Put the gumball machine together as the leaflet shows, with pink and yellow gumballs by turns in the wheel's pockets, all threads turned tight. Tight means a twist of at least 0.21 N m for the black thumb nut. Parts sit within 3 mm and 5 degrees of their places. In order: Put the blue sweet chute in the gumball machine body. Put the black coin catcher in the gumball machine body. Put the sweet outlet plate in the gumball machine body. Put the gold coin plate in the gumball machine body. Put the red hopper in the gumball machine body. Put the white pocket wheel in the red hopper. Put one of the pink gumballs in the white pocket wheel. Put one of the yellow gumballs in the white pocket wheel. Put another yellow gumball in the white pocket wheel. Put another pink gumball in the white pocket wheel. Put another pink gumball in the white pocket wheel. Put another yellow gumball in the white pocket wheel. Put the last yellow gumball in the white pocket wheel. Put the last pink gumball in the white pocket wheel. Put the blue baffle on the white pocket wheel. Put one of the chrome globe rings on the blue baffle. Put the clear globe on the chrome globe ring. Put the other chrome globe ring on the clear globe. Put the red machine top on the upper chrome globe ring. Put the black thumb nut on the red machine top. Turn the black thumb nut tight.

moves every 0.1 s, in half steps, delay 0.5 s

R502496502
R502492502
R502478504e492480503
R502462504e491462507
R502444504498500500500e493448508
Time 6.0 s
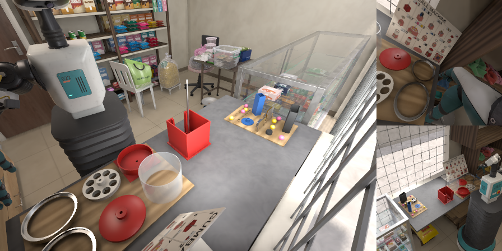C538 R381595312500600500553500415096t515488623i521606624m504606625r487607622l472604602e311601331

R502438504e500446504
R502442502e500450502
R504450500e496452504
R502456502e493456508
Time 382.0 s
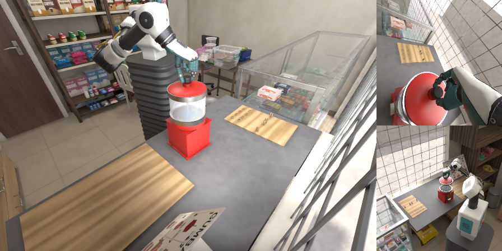C538 R497563401501600497600499495010t504528624i527561626m507545570r490542562l478541556e413553438

Rt503496500i499504500
Rt502496500i499504500
Rt496497500i503503500
Rt488500500i510500500
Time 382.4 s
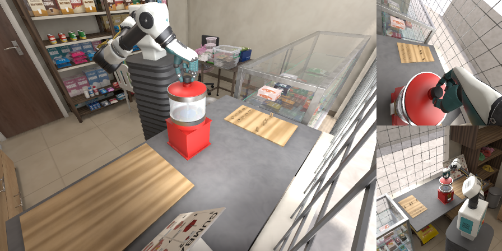C538 R497563401501600497600499495015t514525624i517564626m507545570r490542562l478541556e413553438

Rt483505500i516495500
Rt484508500i514492500
Rt492509500i507491499
Rt502511499i499490498
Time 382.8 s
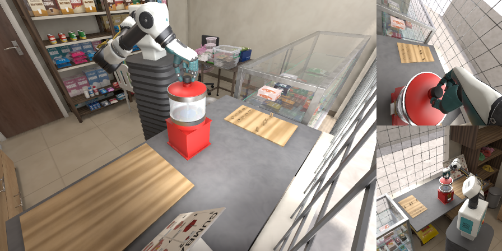C538 R497563401501600497600499495019t518522624i515568626m507545570r490542562l478541556e413553438

Rt509512499i494489497
Rt510508499i493491497
Rt510506500
Rt510506499i494492497
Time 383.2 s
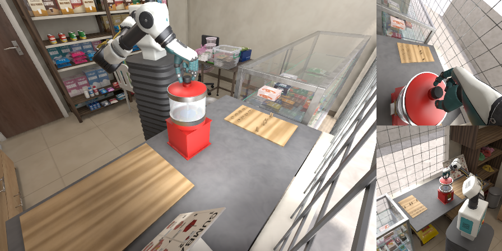C538 R497563401501600497600499495015t501525625i531565626m507545570r490542562l478541556e413553438

Rt510507499i493492497
Rt511507498i492492497
Rt512508497i492492496
Rt512509497i493491496
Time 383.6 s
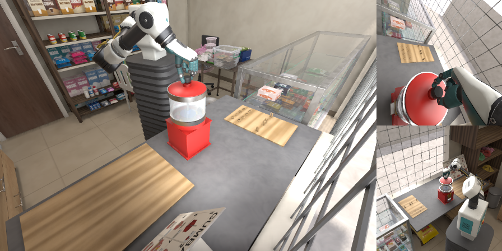C538 R497563401501600497600499495005t501532624i531559625m507545570r490542562l478541556e413553438

Rt512511497i494490496
Rt510512497
Rt505501500i497501500
Rt503498499i498503500
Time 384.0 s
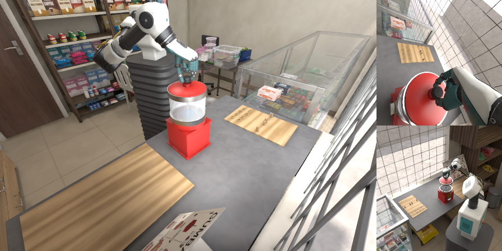C538 R497563401501600497600499495010t505528625i526562626m507545570r490542562l478541556e413553438

Rt502496500i499505500
Rt499497500i501503500
Rt492499500i508501500
R500498502t484503500i514497500
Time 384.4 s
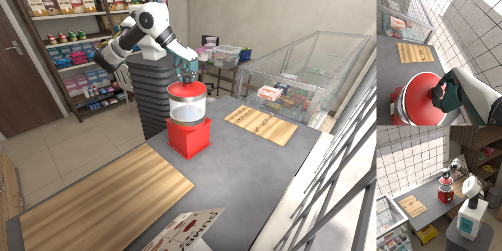C538 R497563401501600497600499495015t515525624i516565625m507545570r490542562l478541556e413553438

Rt483507500i516493500
Rt489509500i510492500
Rt498510500i502491499
Rt506511499i495489497
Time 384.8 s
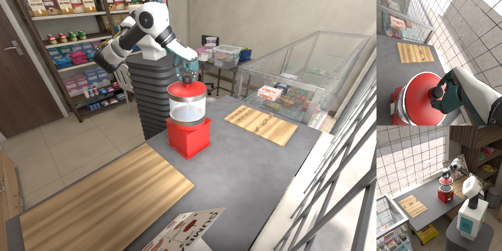C538 R497563401501600497600499495020t517521624i515569626m507545570r490542562l478541556e413553438

Rt509511499i493488497
Rt510507499i494491497
Ri494492497
Rt511506499i493492497
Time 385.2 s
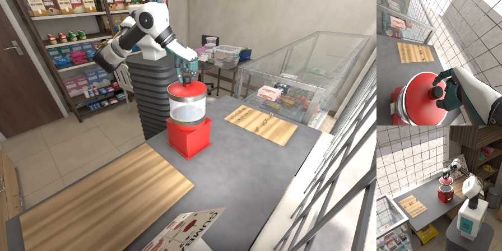C538 R497563401501600497600499495010t499528624i533562626m507545570r490542562l478541556e413553438

Rt511507499i492492497
Rt512507498i491492497
Rt513509497i492491496
Rt513510497i493490496
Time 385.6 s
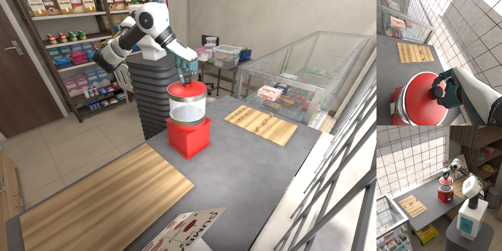C538 R497563401501600497600499495006t501531624i531559626m507545570r490542562l478541556e413553438

Rt511512497i495489496
Rt509513497
Rt504500500i498501500
Rt503497499i499504500
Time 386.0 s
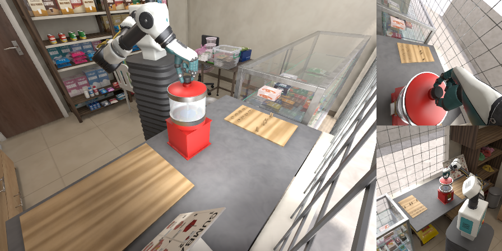C538 R497563401501600497600499495011t505527625i525562626m507545570r490542562l478541556e413553438

Rt501496500
Rt495498500i505502500
Rt487501500i512499500
Rt482506500i516494500
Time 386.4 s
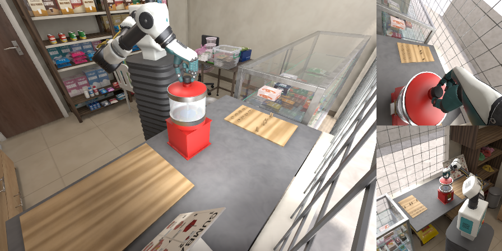C538 R497563401501600497600499495016t515524625i515565626m507545570r490542562l478541556e413553438

Rt485508500i513493500
Rt494509499i505491499
Rt504511499i498490498
Rt509512499i493488497
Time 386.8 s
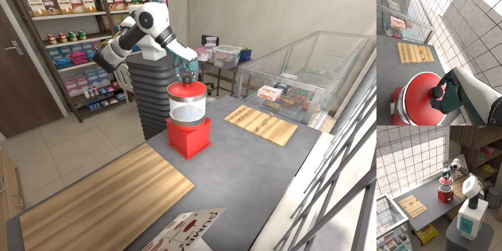C538 R497563401501600497600499495021t514521624i518569626m507545570r490542562l478541556e413553438

Rt510507500
Rt510507500i493491497
Rt511507499
Rt512507498i493491496
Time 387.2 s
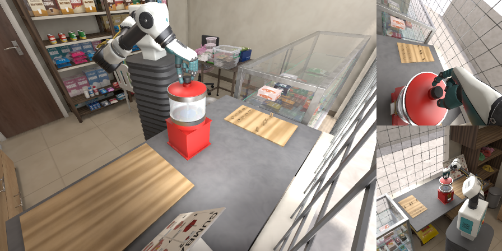C538 R497563401501600497600499495010t498528624i533562626m507545570r490542562l478541556e413553438

Rt513507498i492491496
Rt513508498i491491496
Rt513509497i492490496
Rt512511497i494489496
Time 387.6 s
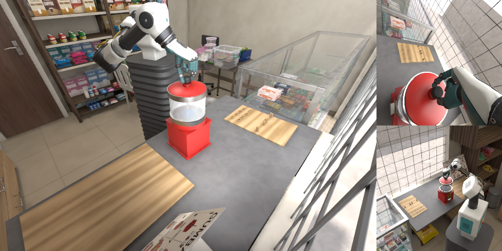C538 R497563401501600497600499495007t501531624i530560626m507545570r490542562l478541556e413553438

Rt511512497
Rt505500500i497499500
Rt503497500i499502500
Rt502496500i499504500
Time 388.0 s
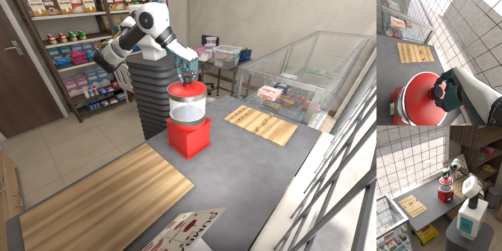C538 R497563401501600497600499495013t507527624i523564626m507545570r490542562l478541556e413553438

Rt498497500i502503500
Rt490500500i509500500
Rt483504500i515496500
Rt483508500i515492500
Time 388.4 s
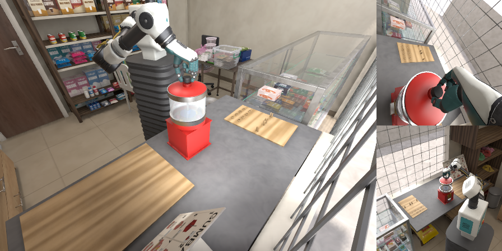C538 R497563400501600497600499495016t516525624i515566626m507545570r490542562l478541556e413553438

Rt491509499i509492499
Rt500510499i500490498
Rt507511499i494489497
Rt509511499i493489497
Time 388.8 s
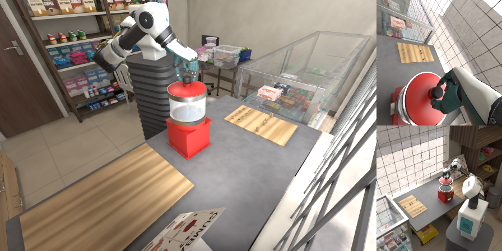C538 R497563401501600497600499495021t514521624i518569626m507545570r490542562l478541556e413553438

Rt510507500i494491498
Rt510506500i494492498
Rt511506499i493492497
Rt511506498i492492496
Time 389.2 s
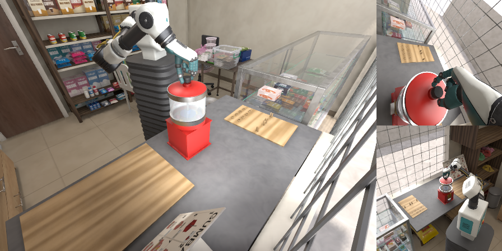C538 R497563401501600497600499495007t499531624i532560625m507545570r490542562l478541556e413553438

Rt512507498i492492496
Rt512509497i492491496
Rt512510497i494490496
Rt510511497i495489497
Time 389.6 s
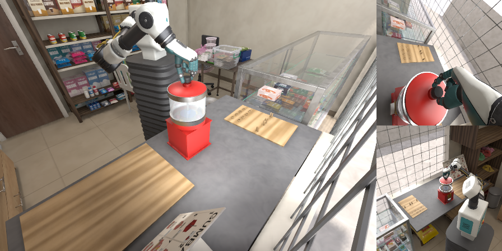C538 R497563401501600497600499495006t502531624i530560626m507545570r490542562l478541556e413553438

Rt508512497
Rt503498500i498502500
Rt502495500i500504500
Rt499495500
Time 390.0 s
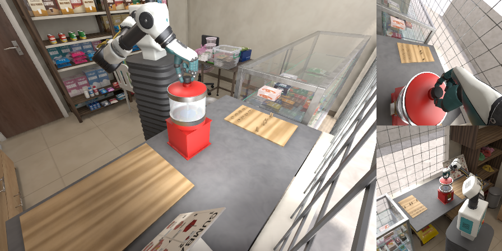C538 R497563401501600497600499495013t509526624i521564626m507545570r490542562l478541556e413553438

Rt493498500i506502500
Rt485502500i513498500
R500498502t482507500i516494500
Rt487509500i511492500
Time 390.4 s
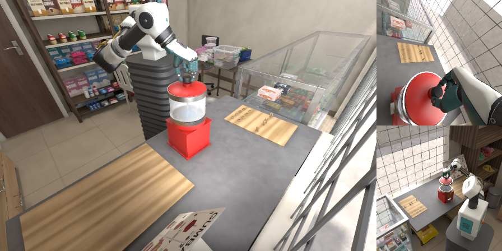C538 R497563401501600497600499495016t517524624i515566626m507545570r490542562l478541556e413553438

Rt497510500i504491499
Rt505511499i496489497
Rt509511499i493488497
Rt510507499i494491497
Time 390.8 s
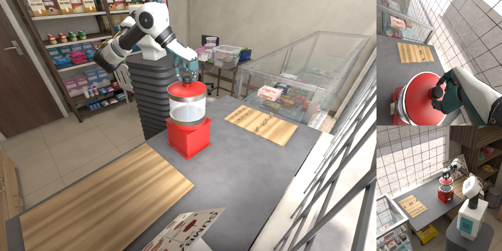C538 R497563401501600497600499495020t510521624i521568626m507545570r490542562l478541556e413553438

Ri494492497
Rt510506499i493492497
Rt511506499i492492497
Rt512507498i492492496
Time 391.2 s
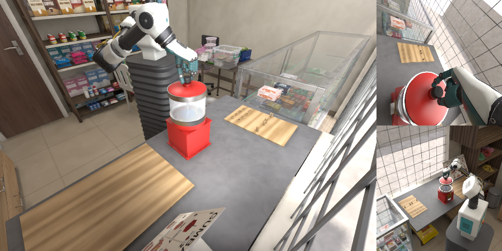C538 R497563401501600497600499495005t500532624i532559625m507545570r490542562l478541556e413553438

Rt513508497i493491496
Rt512510497i493490496
Rt511511497i494489497
Rt509512497
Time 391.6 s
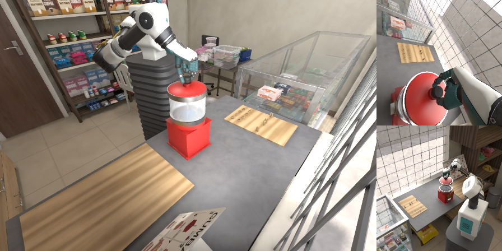C538 R497564401501600497600499495007t502530624i529560626m507545570r490542562l478541556e413553438

Rt504500500i498500500
Rt503497500i500503500
Rt501496499i499504499
Rt496497499i503503499
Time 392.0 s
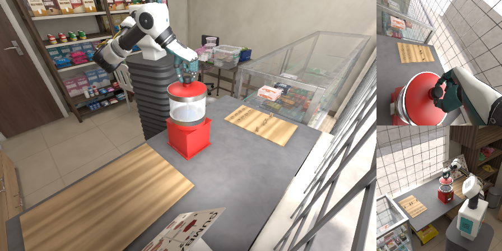C538 R497564401501600497600499495014t511525624i520564626m507545570r490542562l478541556e413553438

Rt488500500i510500500
Rt483505500i516495500
Rt484508500i515492500
Rt492509500i507491500
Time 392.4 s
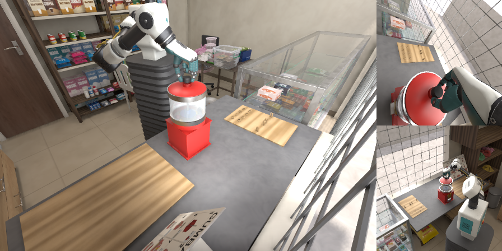C538 R497564401501600497600499495017t517523625i515567626m507545570r490542562l478541556e413553438

Rt502511500i499490499
Rt508512499i493488497
Rt511508500
Ri493491497
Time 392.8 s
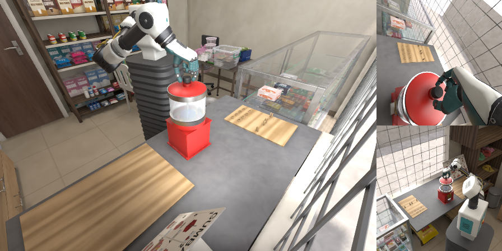C538 R497563401501600497600499495017t503523624i528566626m507545570r490542562l478541556e413553438

Rt510506499
Rt511506498i493492496
Rt512507498i492492496
Rt513508498i492491496
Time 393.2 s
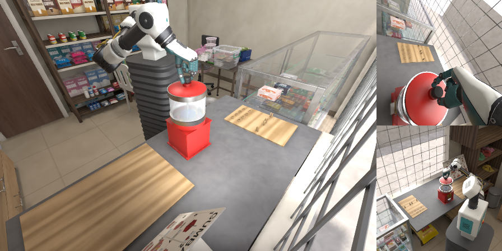C538 R497563401501600497600499495005t500532624i531559626m507545570r490542562l478541556e413553438

Rt513509497i492491496
Rt512511497i493489496
Rt511512497i495488497
Rt506500500i497499500
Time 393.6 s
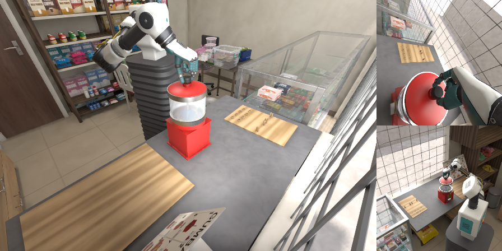C538 R497563401501600497600499495009t502529624i528561626m507545570r490542562l478541556e413553438

Rt504498500i499501500
Rt503496500i500503500
Rt499497499i501502499
Rt492499500i508501500
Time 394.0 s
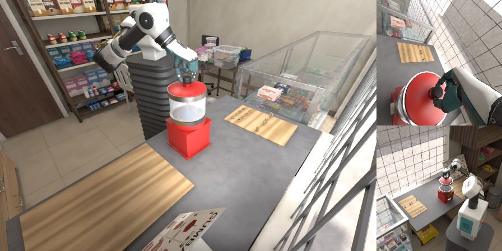C538 R497564400501600497600499495015t513525624i517565626m507545570r490542562l478541556e413553438

Rt484503500i514497500
Rt483507500i516493500
Rt489509500i510492500
Rt498510500i502491499
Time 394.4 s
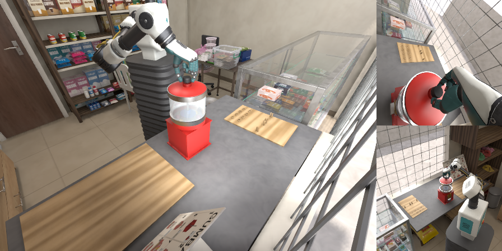C538 R497563401501600497600499495019t517522624i515568626m507545570r490542562l478541556e413553438

Rt506511499i495489497
Rt509511499i493488497
Rt510507499i494490497
Rt510506500i493491497
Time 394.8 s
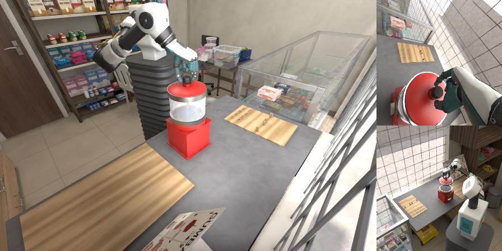C538 R497563401501600497600499495017t503524624i529566626m507545570r490542562l478541556e413553438

Rt511506499i493492496
Rt512507498i492492496
Rt512508498i492491496
Rt512509497i492491496
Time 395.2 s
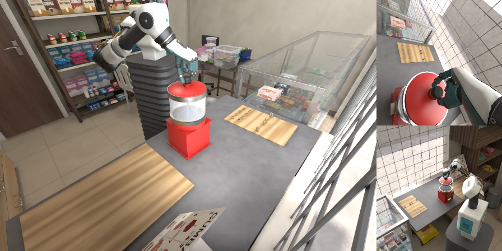C538 R497564401501600497600499495005t500532624i531559626m507545570r490542562l478541556e413553438

Rt512510497i493490496
Rt510511497i494489497
Rt508512497
Rt504499500i498500500
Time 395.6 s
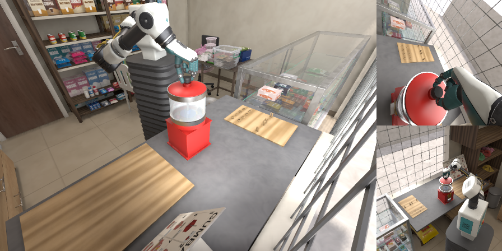C538 R497564401501600497600499495010t504529624i527562626m507545570r490542562l478541556e413553438

R502496504t502496500i499503500
Rt501495500i500504500
Rt495497500i505502500
Rt487501500i512499500
